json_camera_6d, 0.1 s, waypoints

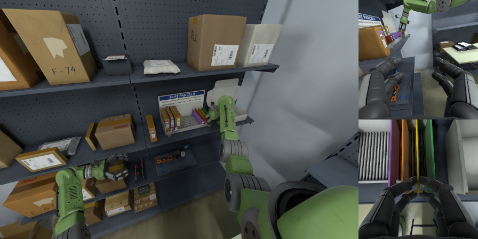R 233 9 918, -16 42 89, 95 -19 26, 0, tips 18 -6 146, 18 7 146, -18 10 148, -18 -10 147. L -292 249 654, 94 -9 33, 29 69 -66, 65, tips 18 40 147, 18 -40 147, -18 -40 146, -18 40 146. Base. Head -19 36. Camera 1651, 0 -81 -59
{"right": {"position": [0.233, 0.009, 0.918], "rotation": [-0.280, -0.886, 0.369, 0.947, -0.192, 0.258], "gripper": 0.000, "thumb": [0.018, -0.006, 0.146], "index": [0.018, 0.007, 0.146], "middle": [-0.018, 0.010, 0.148], "ring": [-0.018, -0.010, 0.147]}, "left": {"position": [-0.292, 0.249, 0.654], "rotation": [0.171, -0.717, -0.676, 0.293, 0.692, -0.659], "gripper": 0.065, "thumb": [0.018, 0.040, 0.147], "index": [0.018, -0.040, 0.147], "middle": [-0.018, -0.040, 0.146], "ring": [-0.018, 0.040, 0.146]}, "base": [0.000, 0.000, 0.000], "head": [-0.326, 0.628]}

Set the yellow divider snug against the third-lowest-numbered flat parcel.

{"right": {"position": [0.233, 0.011, 0.919], "rotation": [-0.277, -0.893, 0.354, 0.945, -0.188, 0.267], "gripper": 0.000, "thumb": [0.018, 0.020, 0.129], "index": [0.018, -0.029, 0.120], "middle": [-0.018, -0.029, 0.120], "ring": [-0.018, 0.028, 0.120]}, "left": {"position": [-0.291, 0.249, 0.654], "rotation": [0.168, -0.716, -0.678, 0.299, 0.692, -0.657], "gripper": 0.064, "thumb": [0.018, 0.041, 0.147], "index": [0.018, -0.041, 0.147], "middle": [-0.018, -0.040, 0.146], "ring": [-0.018, 0.040, 0.146]}, "base": [0.000, 0.000, 0.000], "head": [-0.326, 0.628]}
